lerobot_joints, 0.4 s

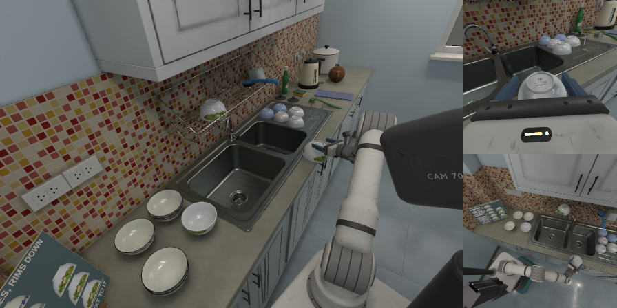R joints 70 52 93 113 60 34, 472 -600 906, 95 -25 -21, -26 -97 -2, 90. Torso joints 446. Base. Camera -4 398 1630, 63 -50 -59, -67 -74 -8
{"j1.pos": 69.8, "j2.pos": 51.6, "j3.pos": 93.3, "j4.pos": 112.6, "j5.pos": 60.3, "j6.pos": 34.1, "grip.pos": 82, "t1.pos": 446.1, "forward.pos": 0.0, "left.pos": 0.0, "turn_left.pos": 0.0}

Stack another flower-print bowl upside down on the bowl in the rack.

{"j1.pos": 68.2, "j2.pos": 53.8, "j3.pos": 90.5, "j4.pos": 113.8, "j5.pos": 59.2, "j6.pos": 34.3, "grip.pos": 82, "t1.pos": 446.1, "forward.pos": 0.2, "left.pos": 0.0, "turn_left.pos": 0.0}
